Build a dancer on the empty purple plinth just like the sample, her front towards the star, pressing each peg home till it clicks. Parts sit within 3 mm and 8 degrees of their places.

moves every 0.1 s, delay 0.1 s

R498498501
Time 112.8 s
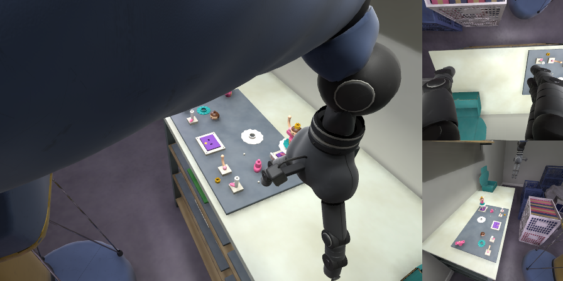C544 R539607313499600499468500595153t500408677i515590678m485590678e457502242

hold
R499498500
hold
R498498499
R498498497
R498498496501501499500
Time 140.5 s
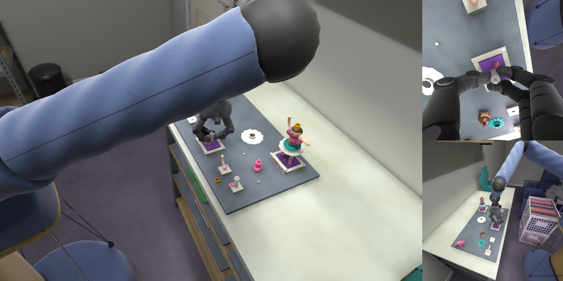C544 R504681439494600498400494498000t500488659i515516662m485500656e521542345

hold
hold
R499499500
R499497500
R498497500500500499500
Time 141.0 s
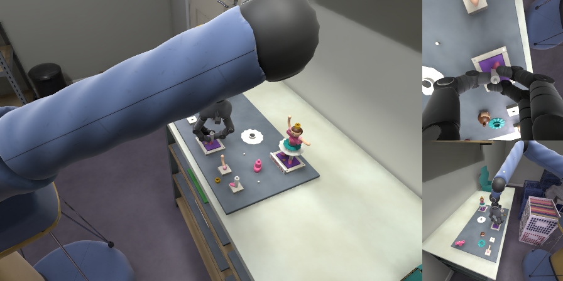C544 R504681439494600498400494497000t500488659i515515662m485500656e521542345

R497497500499500499500
R497499500i500474481m500493495
R498501500
R499502500
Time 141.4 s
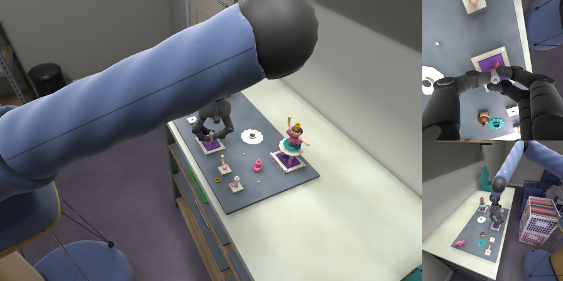C544 R503681439495600497400495497000t500488659i515515662m485500656e521542346

R499502500
hold
hold
R499499500t500515492
R499497500e499498500
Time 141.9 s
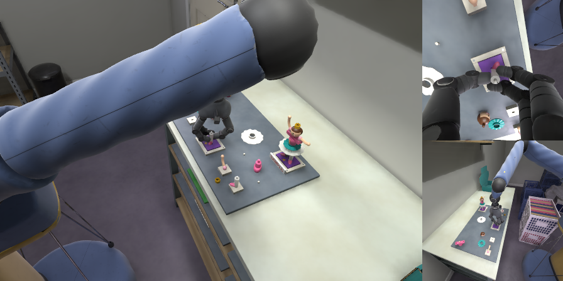C544 R503681439495600497400495497000t500488659i515515662m485500656e521542346

R499497499
R498497499501500499500
R499499499
R499501500
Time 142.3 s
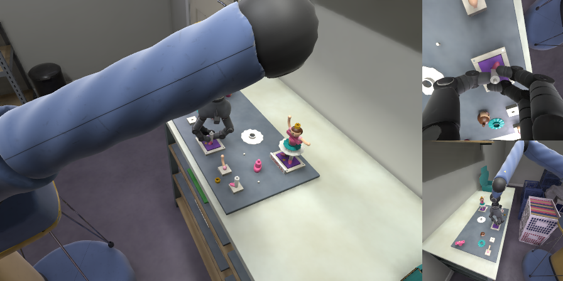C544 R503680438495600498400495497000t500488659i515515662m485500657e520541346

R499502501
R499502501
hold
hold
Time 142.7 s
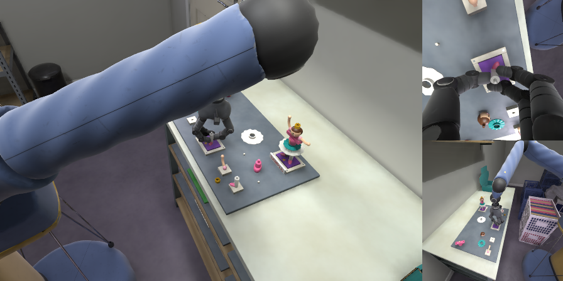C544 R503682438496600498400495497000t500488659i515515662m485500657e521542346

hold
R498500500
R498502500
R499504500
R499504500
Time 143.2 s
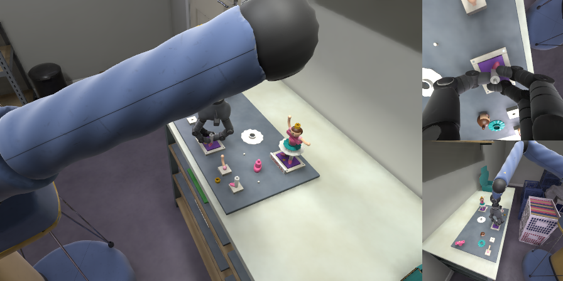C544 R503683438496600498400496497000t500488659i515515662m485500657e521542346

R499505500
R499508500
R499509500
R499509501t500519487i500478489
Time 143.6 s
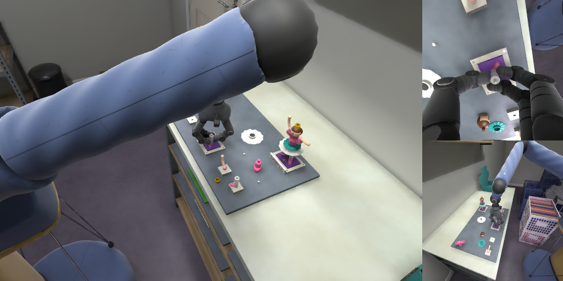C544 R503683438496600498400496497000t500488659i515516661m485499656e521543346

hold
hold
R498508500
hold
R498507500
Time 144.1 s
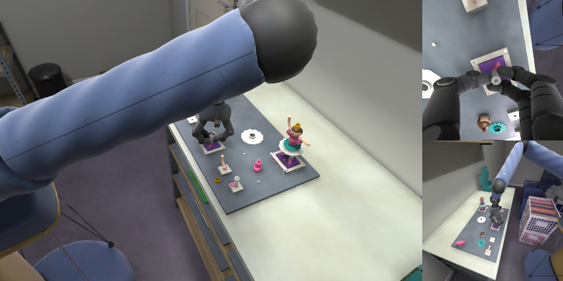C544 R504684438495600498400495497000t500489657i515517661m485499656e521544347

R497503500
R497500500t500513492i500482493m500495497
R498499500t500505497i500493498m500498499
Rt500499500i500501500m500501500
Rt500498500i500502500m500502500
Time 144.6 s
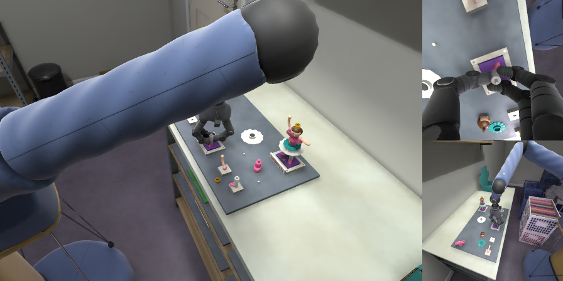C544 R504684438495600498400495497000t500489658i515516661m485500657e521543346

Rt500496500i500504500m500503500
R498500500t500496500i500504500m500505500
Rt500493501i500507499m500514502
Rt500494500i500503499m500515503
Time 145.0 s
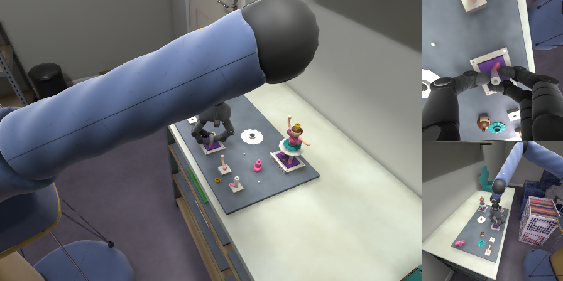C544 R503684438495600498400495497006t500484658i515521661m485504656e521544346

Rt500496500i500499499m500512503
Ri500496500m500507502
R499498500
R499493500i500498500
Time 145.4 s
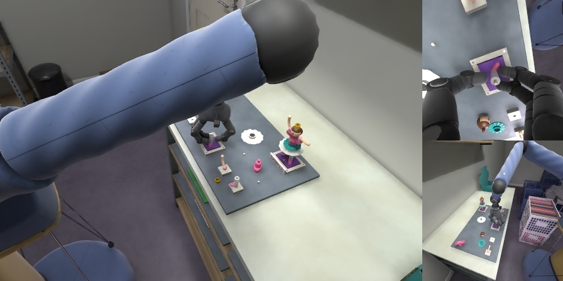C544 R503684438496600498400495497018t500479658i515521660m485518660e521544346

R498486500t500498500i500501499m500503500e497492499
R498478501
R499473499i500502500
R503472491
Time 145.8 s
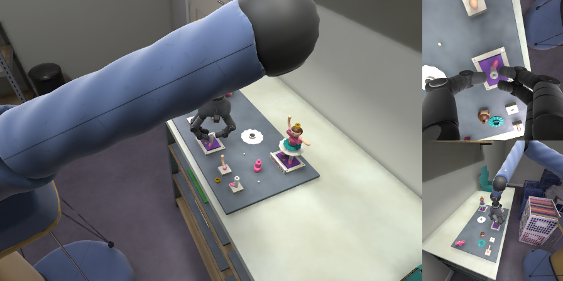C544 R503677438496600498400496497021t500478658i515521660m485521660e520540345

R507475480500498500500
R512482467500496499500
R516488456500493499500e506507451
R519493450500492499500e507514445
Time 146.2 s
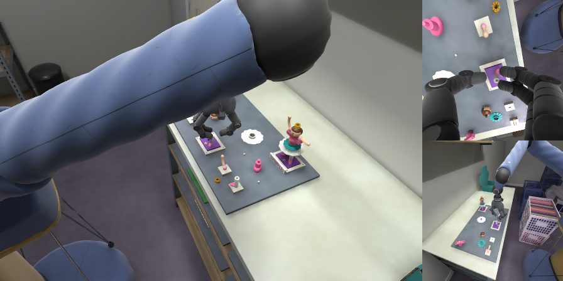C544 R507669428497600498400497493022t500477658i515522660m485521660e519535333

R519496449500492499500e502509446
R519497449500492498500e497504449
R518498450499492498500e496505450
R517503453499493499500e496508454
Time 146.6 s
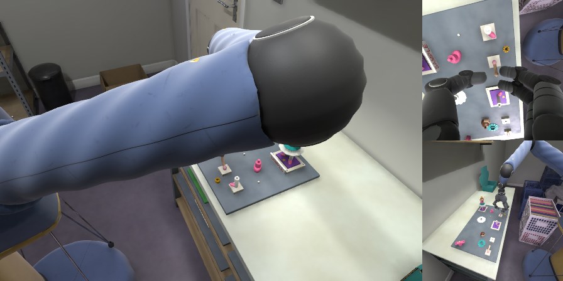C544 R516667406498600499402498481022t500477658i515522660m485521660e520538309

R515508459500495499500e499519457
R510511473e504527469
R505513485499499499500e506524485
R501508496
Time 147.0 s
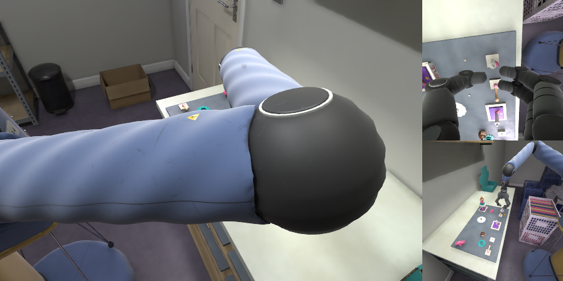C544 R522671391499600500403499475022t500477658i515522660m485521660e519545291

hold
hold
hold
hold
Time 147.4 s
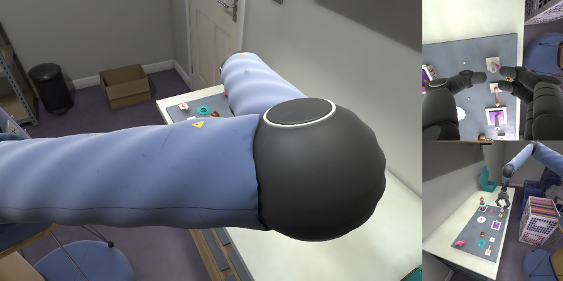C544 R522673391500600499403499475022t500477658i515522660m485521660e520547291

hold
R499503500
R498507500
R498512500
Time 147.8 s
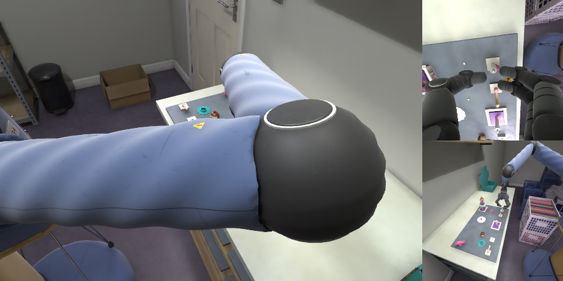C544 R522674390500600499403499475022t500477658i515522660m485521660e520548291

R499514500
R499515500
R499513501t500501500
R498511501t500503499i500498499m500498499
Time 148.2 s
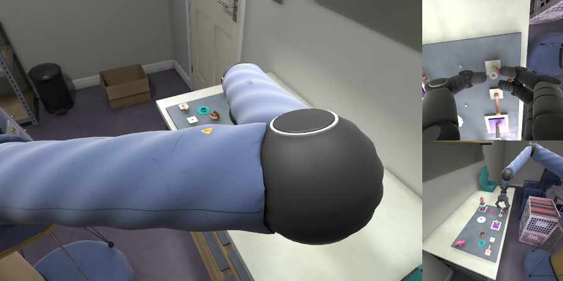C544 R522680390499600499403499475022t500477658i515522660m485521660e522551292

R498507500t500502500i500497500m500498500
R498504500t500503499i500497499m500498499
Rt500506498i500495498m500495498
R499500500t500498501i500500501m500501501
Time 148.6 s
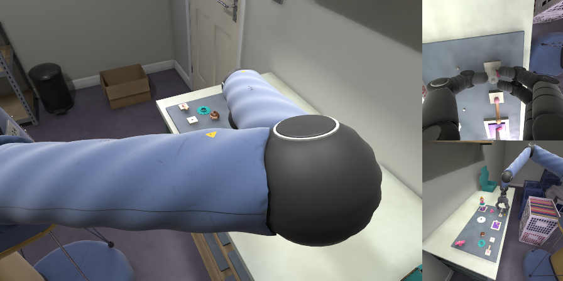C544 R522684390500600499403499475016t500480657i515519659m485519659e523553293

Rt500501500i500498500m500498500
Rt500500501i500498501m500499501
Rt500504501i500496501m500496501
Rt500504501i500496501m500496501
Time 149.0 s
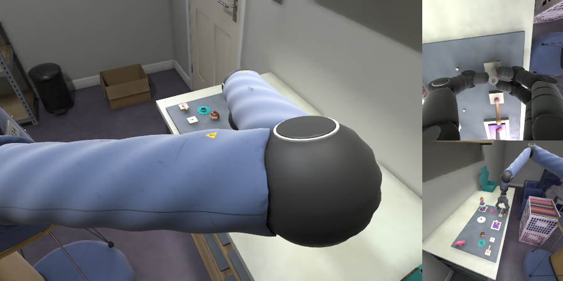C544 R522684390500600499403499475012t500482658i515516660m485517659e523554293

Rt500504500i500495500m500495500
Rt500499500i500500499m500495500
Ri500500499m500495500
Rm500495500
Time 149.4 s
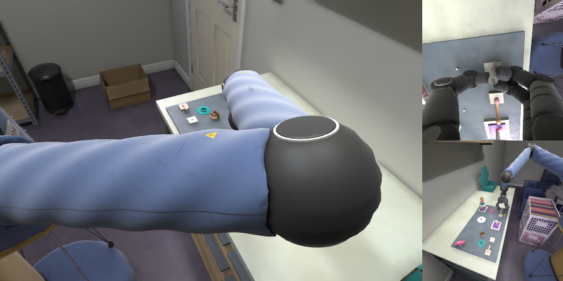C544 R522684390500600499403499475007t500484659i515514661m485512660e523554293

Rt500503499i500497499m500498499
Rt500510495i500491496m500494496
Rt500516491i500486493m500490493
Rt500516490i500484491m500489493
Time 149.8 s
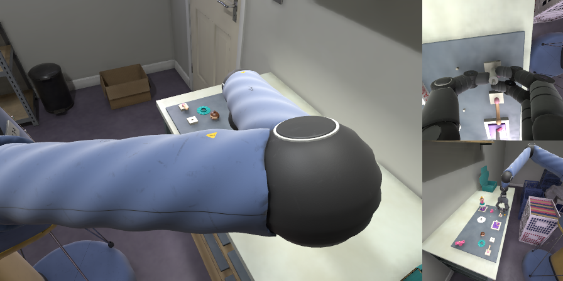C544 R522684390500600499403499475002t500486658i515514660m485506658e523554293

Ri500483491m500492496
Rt500512493i500484492m500498500
Rt500509495i500487494m500501501
Rt500507497i500488495m500502502
Rt500507496
R499498501
R499493501
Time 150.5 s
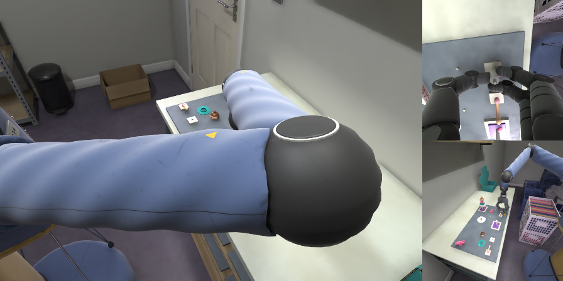C544 R522684390500600499403499475000t500487658i515515661m485502656e523554293

R499487501e497494498
R497479504t500509495i500487493m500499499e496489499
R495473510t500510494i500485492m500498499e496486504
R490471522t500507496i500488494m500501500e498484517
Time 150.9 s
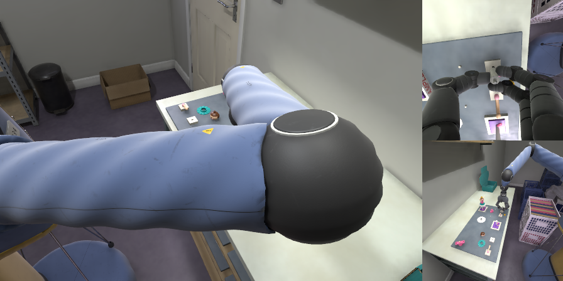C544 R522679391500600499403499475000t500487658i515515661m485502656e522551292

R485471534499501501500e501485530
R481475543e502485539
R480480547500501502500e501486543
R480484547500502502500
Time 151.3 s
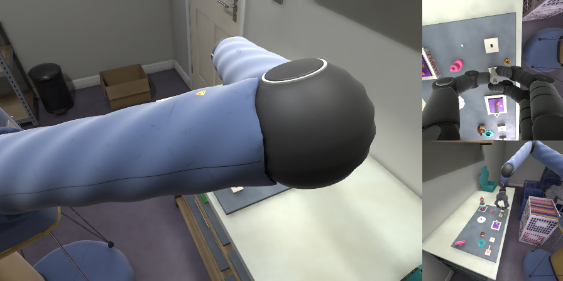C544 R517668404499600498403499476000t500487658i515515661m485502656e521543304

R479486547i500488493
R479490549500501501500
R479495549500501501500e499498549
R480506546500502501500i500487493m500499500e500504547
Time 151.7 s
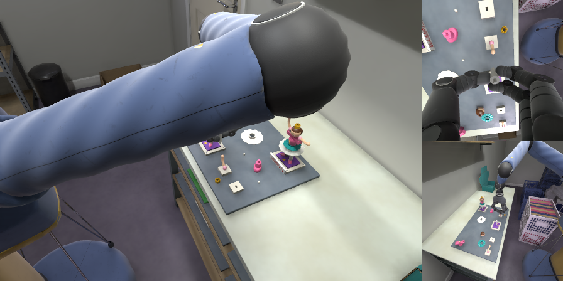C544 R509663424497600498403497478000t500487658i515515661m485503656e521539324

R481516542e502511542
R486526531501501501500t500509495i500486492m500498499e504518534
R492532519t500511493i500484490m500497498
R496528509t500513492i500483489m500496497
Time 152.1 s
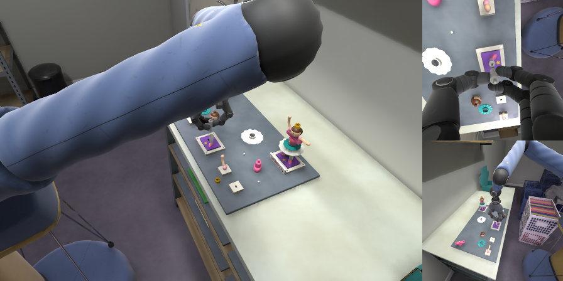C544 R502669442496600497402495480000t500487658i515515661m485502656e521542344

R498519503t500514491i500481489m500495497
R498509500t500516489i500480487m500494496
Rt500513492i500482489m500497498
Rt500509495i500485491m500499500
